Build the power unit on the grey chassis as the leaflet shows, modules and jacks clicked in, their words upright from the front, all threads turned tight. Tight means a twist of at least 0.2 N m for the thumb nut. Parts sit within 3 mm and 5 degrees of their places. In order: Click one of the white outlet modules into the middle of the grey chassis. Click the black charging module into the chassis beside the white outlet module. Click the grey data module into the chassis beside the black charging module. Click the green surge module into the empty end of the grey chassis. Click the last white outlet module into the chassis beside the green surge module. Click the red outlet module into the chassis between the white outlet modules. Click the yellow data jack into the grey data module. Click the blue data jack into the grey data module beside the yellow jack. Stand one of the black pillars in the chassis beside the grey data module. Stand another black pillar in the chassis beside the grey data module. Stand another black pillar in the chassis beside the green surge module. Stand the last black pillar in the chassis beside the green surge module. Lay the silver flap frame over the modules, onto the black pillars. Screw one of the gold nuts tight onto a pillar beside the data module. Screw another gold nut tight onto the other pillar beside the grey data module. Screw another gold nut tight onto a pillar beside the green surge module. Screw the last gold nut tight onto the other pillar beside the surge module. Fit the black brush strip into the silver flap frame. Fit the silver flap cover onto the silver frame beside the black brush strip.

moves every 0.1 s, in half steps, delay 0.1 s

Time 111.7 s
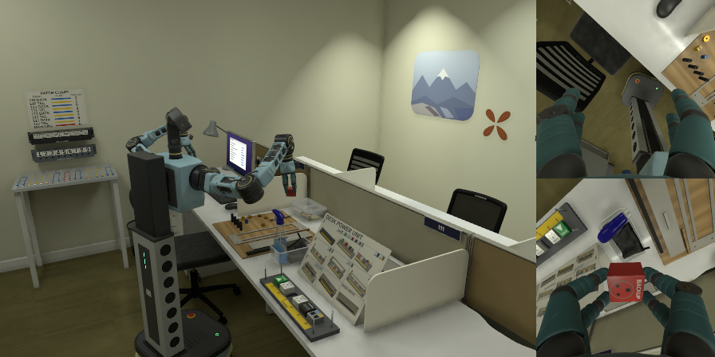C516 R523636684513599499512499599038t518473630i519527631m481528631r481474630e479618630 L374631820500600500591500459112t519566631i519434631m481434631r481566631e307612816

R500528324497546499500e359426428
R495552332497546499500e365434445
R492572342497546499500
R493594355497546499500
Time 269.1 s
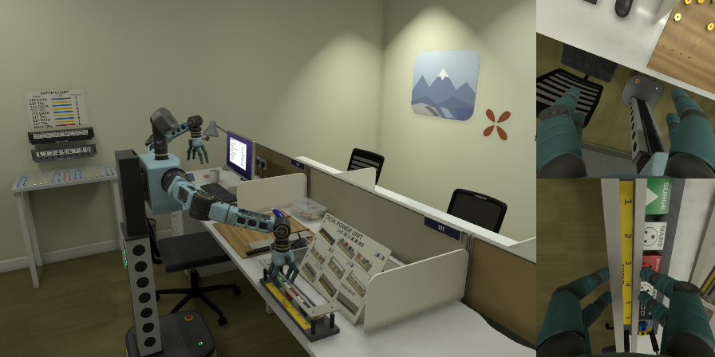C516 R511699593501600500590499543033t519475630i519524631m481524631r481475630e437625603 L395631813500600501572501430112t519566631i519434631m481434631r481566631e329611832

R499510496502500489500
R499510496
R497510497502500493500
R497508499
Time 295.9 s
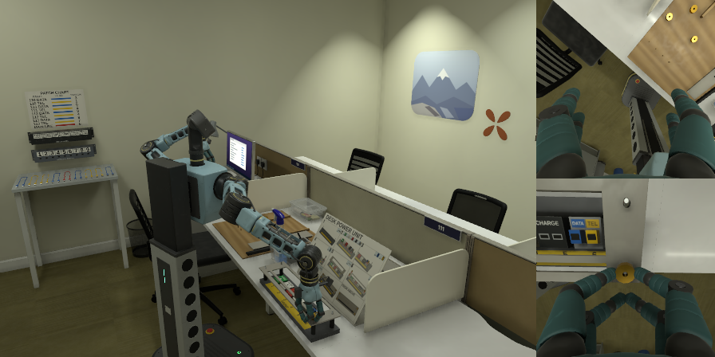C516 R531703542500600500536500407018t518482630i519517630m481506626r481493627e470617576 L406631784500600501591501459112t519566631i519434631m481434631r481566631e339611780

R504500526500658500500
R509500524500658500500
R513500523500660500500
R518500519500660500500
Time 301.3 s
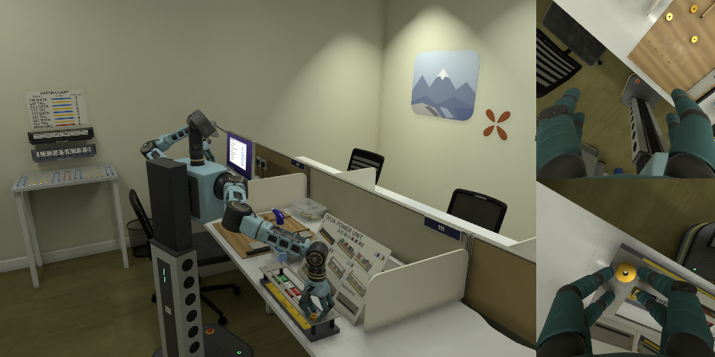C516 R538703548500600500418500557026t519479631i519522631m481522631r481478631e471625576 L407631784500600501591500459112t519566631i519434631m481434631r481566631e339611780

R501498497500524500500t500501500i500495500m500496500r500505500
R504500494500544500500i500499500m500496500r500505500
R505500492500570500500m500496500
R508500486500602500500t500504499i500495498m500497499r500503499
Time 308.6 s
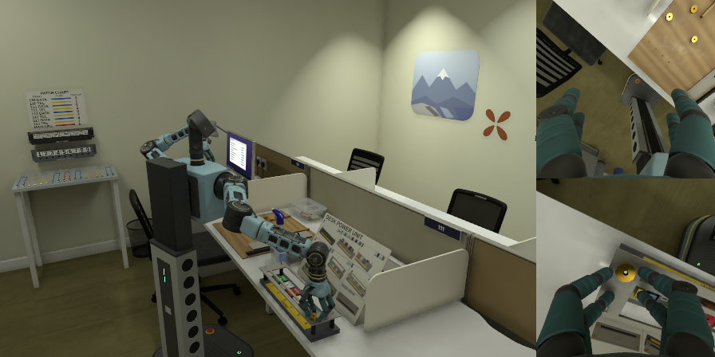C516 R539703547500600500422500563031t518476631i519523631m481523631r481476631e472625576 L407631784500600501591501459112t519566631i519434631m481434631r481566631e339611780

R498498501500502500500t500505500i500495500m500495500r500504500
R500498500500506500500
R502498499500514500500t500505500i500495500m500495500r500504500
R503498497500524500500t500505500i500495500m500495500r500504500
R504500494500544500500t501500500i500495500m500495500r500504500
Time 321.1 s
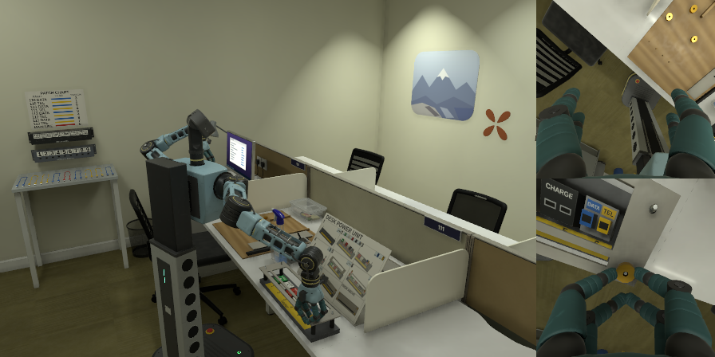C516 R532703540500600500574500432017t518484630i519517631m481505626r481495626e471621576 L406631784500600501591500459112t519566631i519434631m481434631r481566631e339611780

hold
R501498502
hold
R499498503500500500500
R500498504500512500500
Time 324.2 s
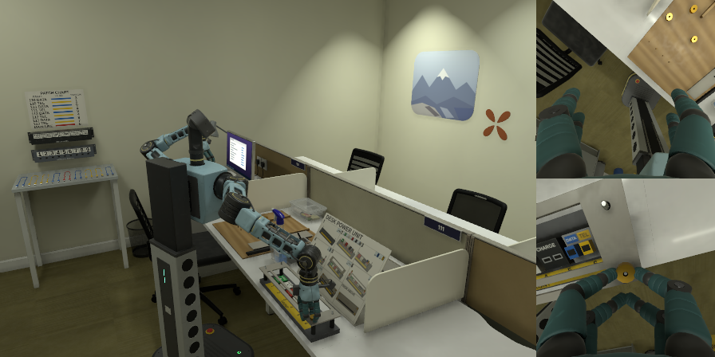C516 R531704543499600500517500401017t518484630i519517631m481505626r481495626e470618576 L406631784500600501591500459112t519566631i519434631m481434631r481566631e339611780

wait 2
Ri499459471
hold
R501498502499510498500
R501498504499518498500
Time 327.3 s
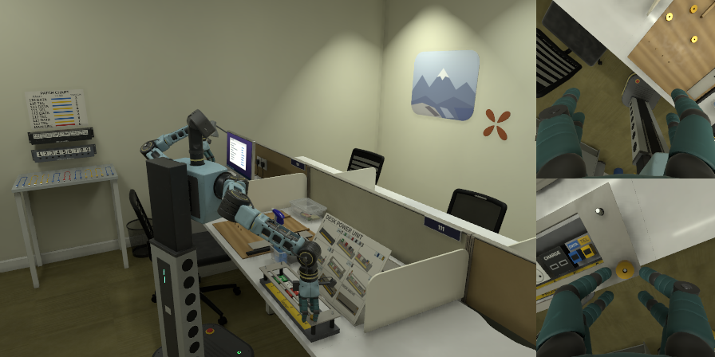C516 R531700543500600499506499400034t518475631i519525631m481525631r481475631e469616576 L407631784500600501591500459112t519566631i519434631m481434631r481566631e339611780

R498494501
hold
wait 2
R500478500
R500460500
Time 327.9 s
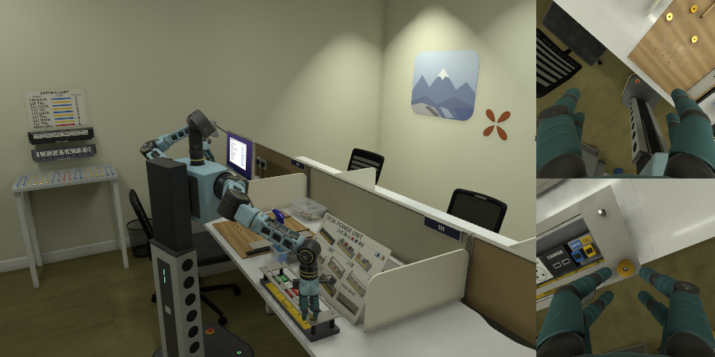C516 R531699543500600499506499400034t518475631i519525631m481525631r481475631e469615576 L407631784500600501591500459112t519566631i519434631m481434631r481566631e339611780

R500446500
R498448501
R498462501
hold
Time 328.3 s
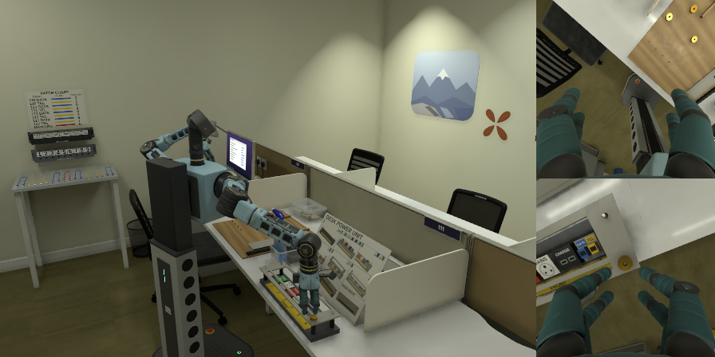C516 R531692543500600499506499400034t518475631i519525631m481525631r481475631e467612577 L407631784500600501591501459112t519566631i519434631m481434631r481566631e339611780

hold
hold
hold
B500501501
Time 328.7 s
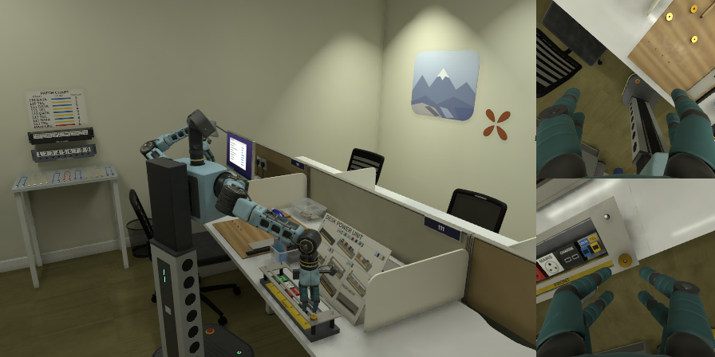C516 R531690543500600499506499400034t518475631i519525631m481525631r481475631e467611577 L407631784500600501591501459112t519566631i519434631m481434631r481566631e339611780

B504508506
R499498503 B510520516
B517535527
B522546536
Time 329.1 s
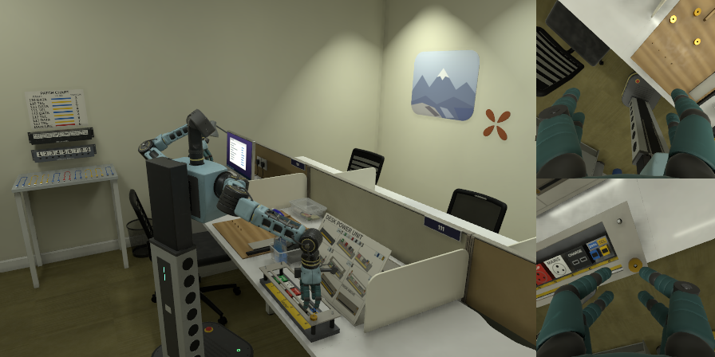C516 R533691551499600500509500400034t518475631i519525631m481525631r481475631e467611581 L402630788499600501592501462112t519566631i519434631m481434631r481566631e336611783

B525552540
B524552541
B521546536
B517535528
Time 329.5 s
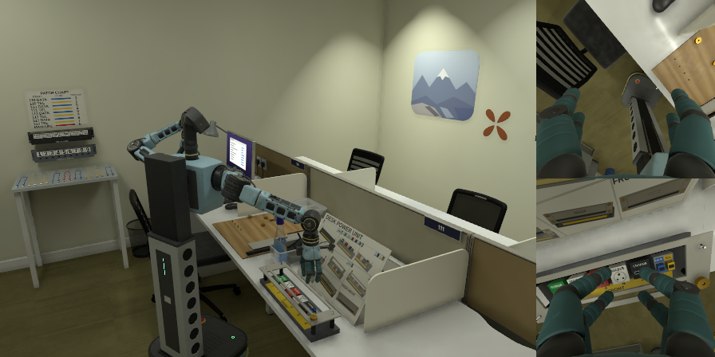C516 R537689589500600499520499402034t518475631i519525631m481525631r481475631e468611608 L380632810500600500596500472112t519566631i519434631m481434631r481566631e316611794

B511521517
hold
hold
hold
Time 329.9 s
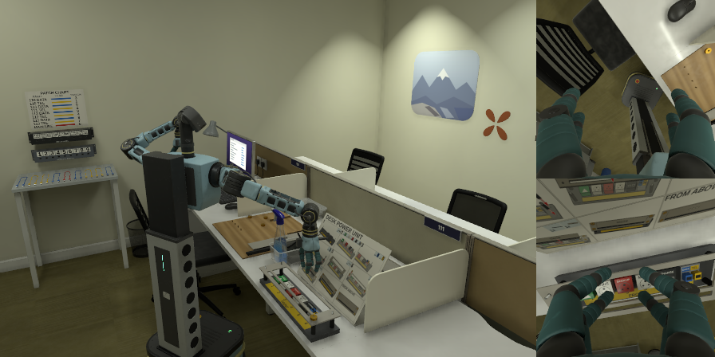C516 R537689602500600499524499403034t518475631i519525631m481525631r481475631e469611622 L371631816500600500597500476112t519566631i519434631m481434631r481566631e306611799

hold
hold
hold
hold
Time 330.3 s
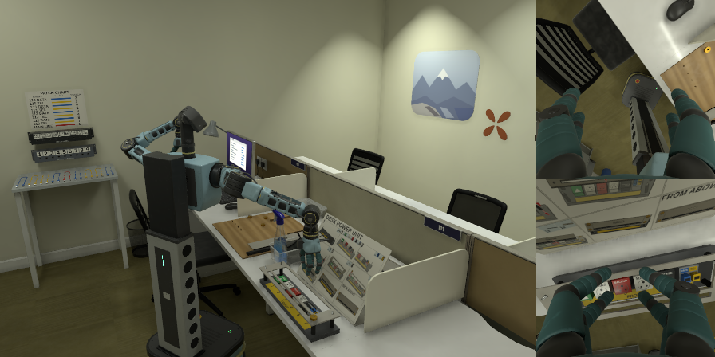C516 R538690601500600499524499403034t518475631i519525631m481525631r481475631e468611622 L372631815500600501597500476112t519566631i519434631m481434631r481566631e306611799

hold
hold
R501488519500498500500
R501474542500496500500
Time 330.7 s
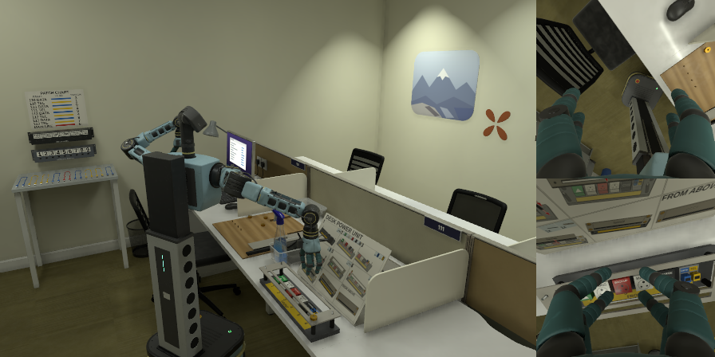C516 R538690601500600499524499403034t518475631i519525631m481525631r481475631e468611622 L372631815500600501597501476112t519566631i519434631m481434631r481566631e306611799

R504454571500494500500
R506440598500490500500
R509426623500486500500
R509414640500484500500
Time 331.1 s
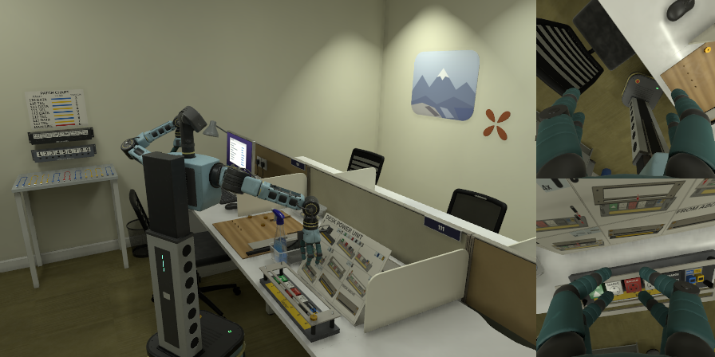C516 R539683612500600499528499404034t518475631i519525631m481525631r481475631e467607623 L372631815500600501597501476112t519566631i519434631m481434631r481566631e306611799

R510408653503482501500
R509406657503482501500
R508414664503480501500
R507422667503480501500
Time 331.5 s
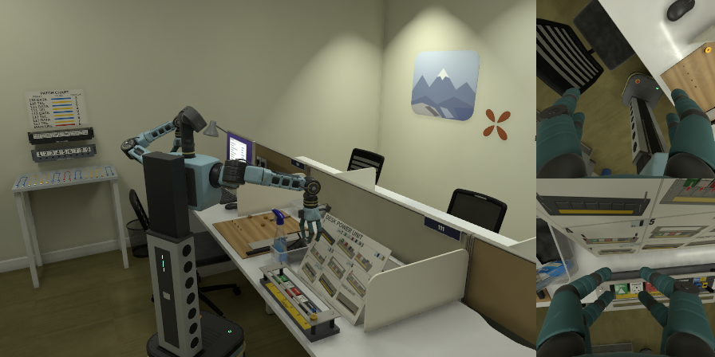C516 R541669635500600499536499407034t518475631i519525631m481525631r481475631e466599625 L372631815500600501597501476112t519566631i519434631m481434631r481566631e306611799

R503436675503480501500
R500450678503482501500
R497466681503482501500e575500527
R494480685503482501500
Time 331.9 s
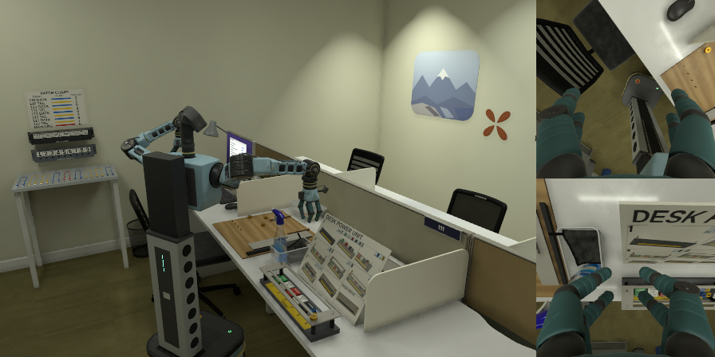C516 R542659661500600498546498411034t518475631i519525631m481525631r481475631e472595628 L372631815500600501597501476112t519566631i519434631m481434631r481566631e306611799

R492490685503482501500
R491496686503480501500
R491498686503480501500
R487502687504480500500
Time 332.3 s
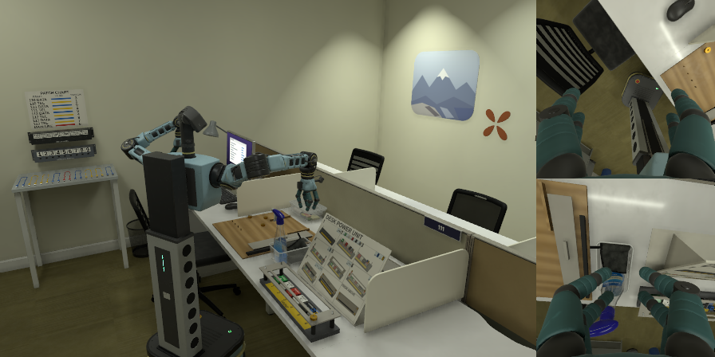C516 R542657689500600498555498416034t518475631i519525631m481525631r481475631e487596634 L372631815500600501597501476112t519566631i519434631m481434631r481566631e306611799

R482508687504482499500
R473516684504482500500
R460526679504482500500
R446538671504482500500e593694651
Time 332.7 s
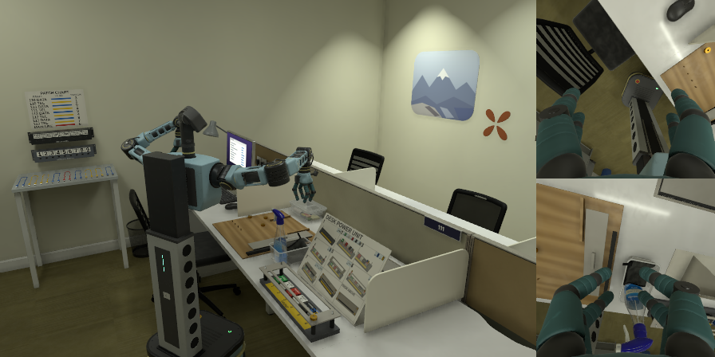C516 R539659718500600498563498423034t518475631i519525631m481525631r481475631e507607647 L372631816500600501597501476112t519566631i519434631m481434631r481566631e306611799

R432550662504484500500e562664654
R419558656502484499500e538612648
R407564652502482499500e523568637
R403568647501480497500e512550635
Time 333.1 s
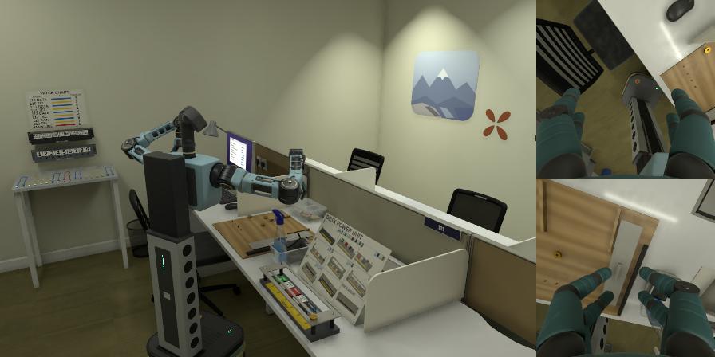C516 R530667743499600499570500428034t518475631i519525631m481525631r481475631e520633669 L372631816500600501597501476112t519566631i519434631m481434631r481566631e306611799

R401570643502480499500e499548636
R400572642502480499500
R402572641504480499500
R402574639504480499500
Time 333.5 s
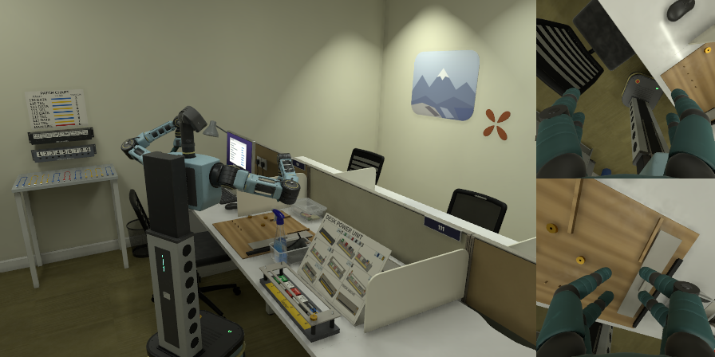C516 R515678766500600498577499436034t518475631i519525631m481525631r481475631e521642690 L372631816500600501597501476112t519566631i519434631m481434631r481566631e306611799

R402574639504482499500
R401576637503482501500
R406578633503482501500
R412584622504482499500
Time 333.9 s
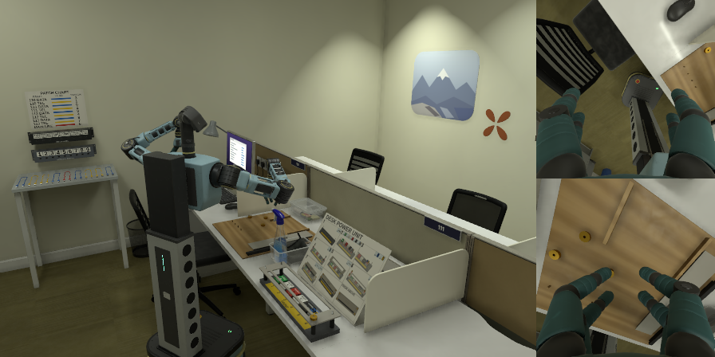C516 R501689787499600498583500444034t518475631i519525631m481525631r481475631e514648711 L372631816500600501597501476112t519566631i519434631m481434631r481566631e306611799

R428586601504484499500
R443586576504486499500e442516565
R464580546e459514539
R483568522
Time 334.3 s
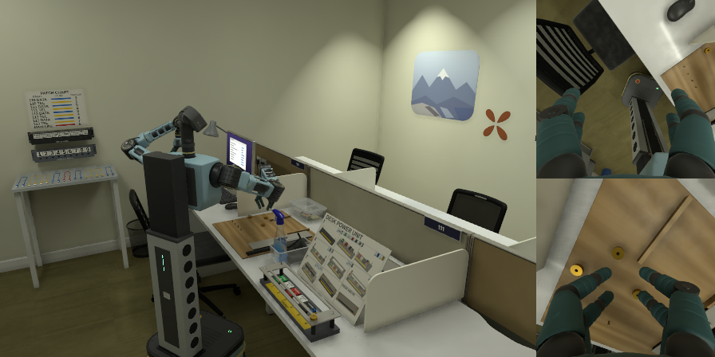C516 R490702803500600498587500451034t518475631i519525631m481525631r481475631e503652727 L372631816500600501597500476112t519566631i519434631m481434631r481566631e306611799

R494546507
hold
hold
hold
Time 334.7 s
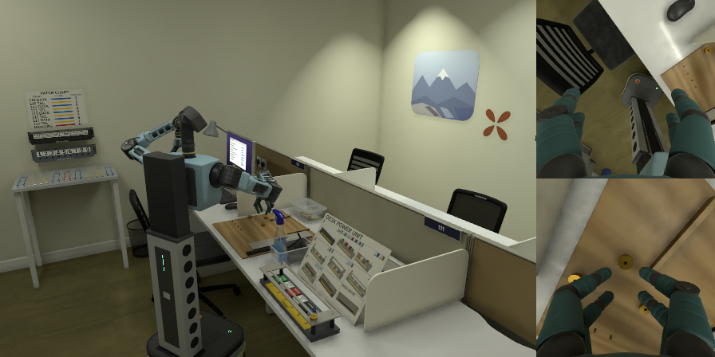C516 R488710805500600499588500452034t518475631i519525631m481525631r481475631e500654730 L372631816500600501597500476112t519566631i519434631m481434631r481566631e306611799

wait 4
R500500496
R502500495
hold
hold
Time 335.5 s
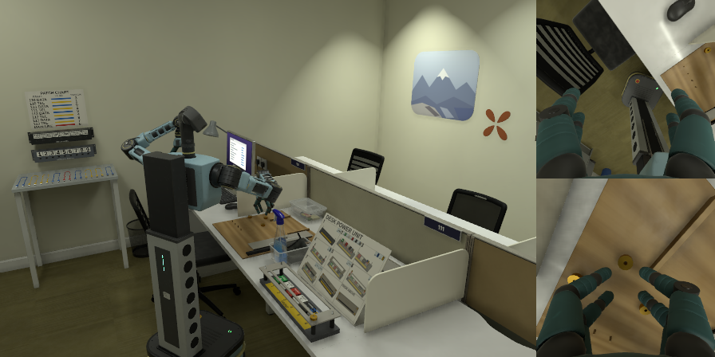C516 R488710805500600500588500452034t518475631i519525631m481525631r481475631e500654729 L372631816500600500597500476112t519566631i519434631m481434631r481566631e306611799

hold
R499512498500504500500
R499526498502510499500
R497540499502514499500
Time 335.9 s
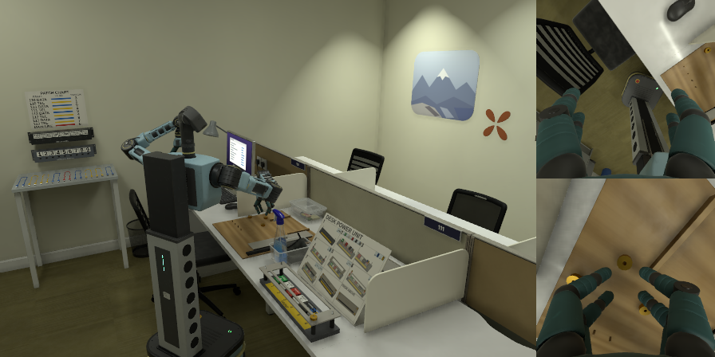C516 R489711805500600500587500451034t518475631i519525631m481525631r481475631e500654729 L372631816500600500597500476112t519566631i519434631m481434631r481566631e306611799

R499544498502514499500
R499540498
R500532496
R500522496
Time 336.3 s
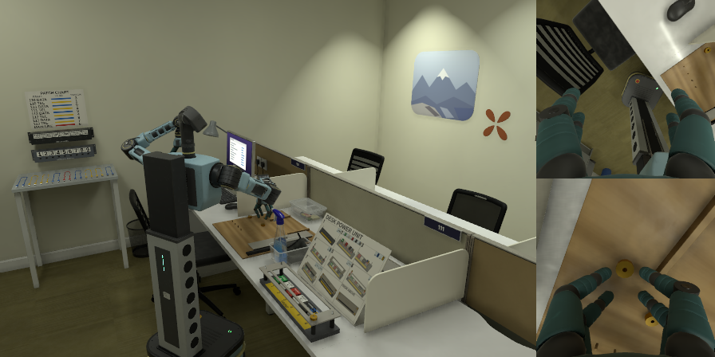C516 R488717805500600500584500446034t518475631i519525631m481525631r481475631e498657729 L372631816500600500597500476112t519566631i519434631m481434631r481566631e306611799

hold
hold
hold
hold
Rt500506500i500495500m500494500r500506500
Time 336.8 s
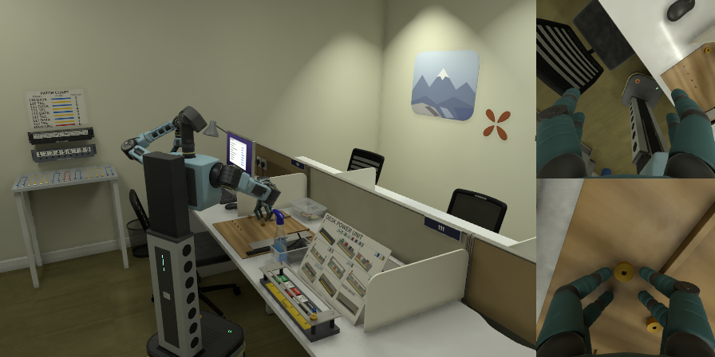C516 R488720805500600500584500446034t518475631i519525631m481525631r481475631e498658729 L372631816500600500597500476112t519566631i519434631m481434631r481566631e306611799

Rt500503500i500498500m500498500r500502500
Rt500506498i500492498m500492498r500509498
Rt500505500i500496500m500495500r500505500
Ri500496500r500505500
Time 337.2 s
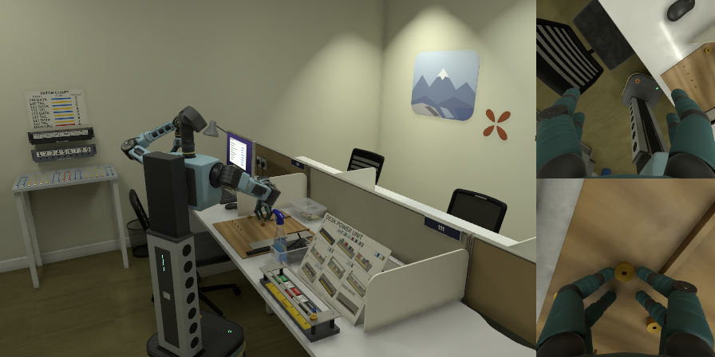C516 R488719805500600500584500446024t518480630i519520630m481520630r481481631e498658729 L372631816500600500597500476112t519566631i519434631m481434631r481566631e306611799

Rt500498501i500501501m500497501r500503501
Ri500502500m500496500r500503500
Rt500505499i500495499m500496499r500504499
Rt500511497i500488496m500490496r500510496
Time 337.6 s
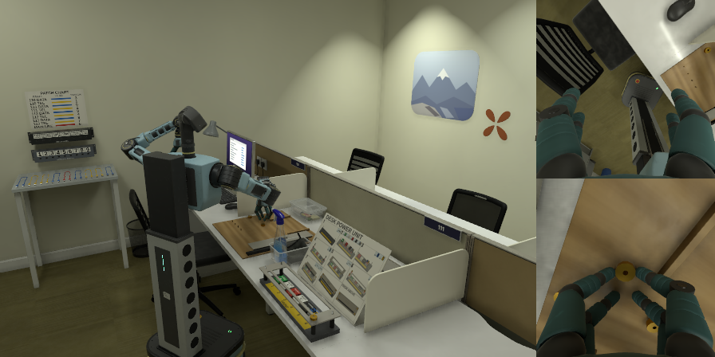C516 R488719805500600500584500446025t518479631i519520631m481516631r481485631e498658729 L372631816500600500597500476112t519566631i519434631m481434631r481566631e306611799

Rt500515495i500482493m500485493r500516493
Rt500512495i500482493
Rt500512496i500481493m500491496
hold
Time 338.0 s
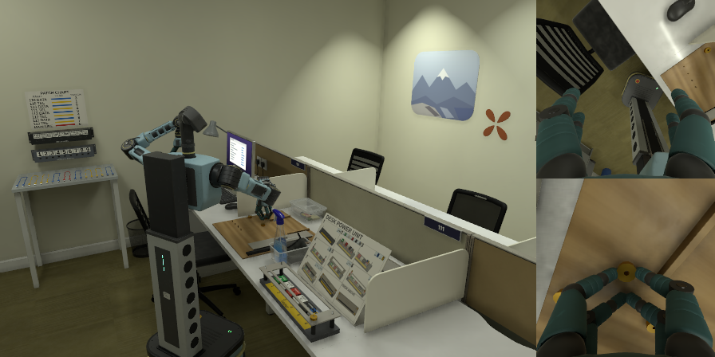C516 R488720805500600500584500446018t518484630i519519630m481507627r481494627e498658729 L372631816500600500597500476112t519566631i519434631m481434631r481566631e306611799

hold
R501478497
R501456497500498500500
R501424497500490500500
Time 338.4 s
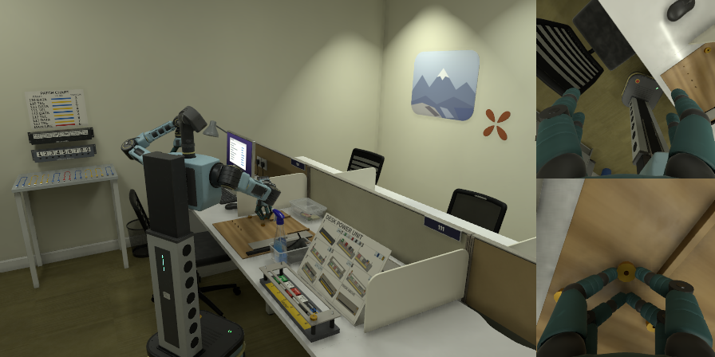C516 R488718805500600500584500445018t518484631i519518631m481506627r481494627e498658729 L372631816500600500597500476112t519566631i519434631m481434631r481566631e306611799

R506402493500478500500
R521380477500464500500
R539372457500452500500e554450468
R568388426498446501500e569454439
